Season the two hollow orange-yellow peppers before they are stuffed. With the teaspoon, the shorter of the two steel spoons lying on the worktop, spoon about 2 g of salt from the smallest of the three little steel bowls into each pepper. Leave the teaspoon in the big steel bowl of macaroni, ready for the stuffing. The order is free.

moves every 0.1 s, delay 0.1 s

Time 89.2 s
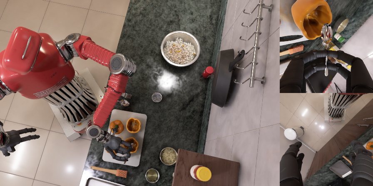C575 R366779264500600500584500554126t518426647i518574647m482574647r482426647e291750256 L487817250569551448570434527000t518509631i518494630m482492629r482509631e482758349

L501498502495495498500e503511496
L500498501496496498500
L500498501497497499500
L500499502498498499500
Lt500498498i500501499m500503499r500495496
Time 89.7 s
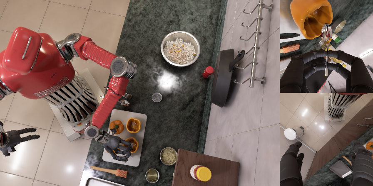C575 R367778264500600500584500554126t518426647i518574647m482574647r482426647e291750256 L488817250573546450566434536000t518509631i518494630m482492629r482509631e483761347

hold
hold
hold
hold
hold
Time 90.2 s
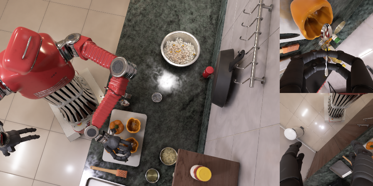C575 R367779264500600500584500554126t518426647i518574647m482574647r482426647e291750256 L488817250573546450566434536000t518509630i518494630m482492629r482509631e483761347

hold
L500497501499500500500
L501497502497500501500
L501496503495499501500
L501496503495499501500i500501500m500502500r500494496
L500496503496499501500
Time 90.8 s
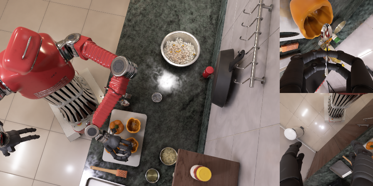C575 R367778264500600500584500554126t518426647i518574647m482574647r482426647e291750256 L488816251573544448566437540000t518509630i518494630m482492629r482509631e484762348

L500497502496499501500
L500498502
hold
hold
hold
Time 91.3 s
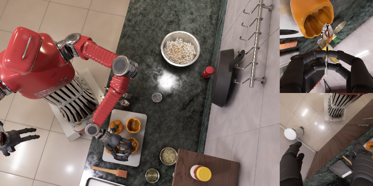C575 R367779264500600500584500554126t518426647i518574647m482574647r482426647e291750256 L488816251573543447567439543000t518508630i518493630m482492630r482509630e485762349

L500497501499500500500
L500496502497500501500e506507504
L500496504495500502500e508511505
L501496505494500502500e510512508
L501496504494500501500
L501496503495499501500
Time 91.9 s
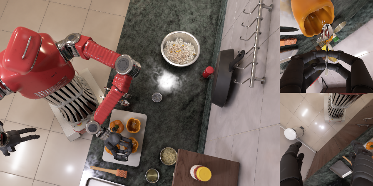C575 R367779264500600500584500554126t518426647i518574647m482574647r482426647e291750256 L489814253572540444568444548000t518508630i518493630m482492630r482509630e488766352

hold
hold
hold
hold
hold
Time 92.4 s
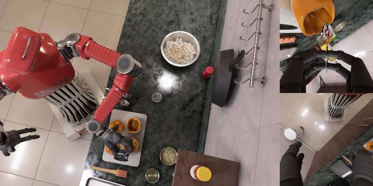C575 R367779264500600500584500554126t518426647i518574647m482574647r482426647e291750256 L489814253573539444568446550000t518508630i518493630m482492630r482509630e488766352

hold
L499499500502502500500
L499498499505503501500
L498497498509506502500
L497497497512509503500
L497498496515511504500
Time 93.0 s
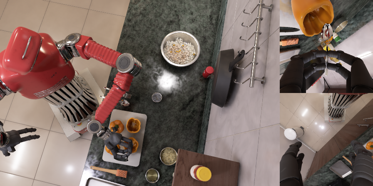C575 R367779264500600500584500554126t518426647i518574647m482574647r482426647e291750256 L488814252567548443573443537000t518508630i518493630m482492630r482509630e489765354

L497498496517511505500
L496498497519512505500e497490502
L496498499518511505500e496490501
L498499507515509504500
L500500516512507504500
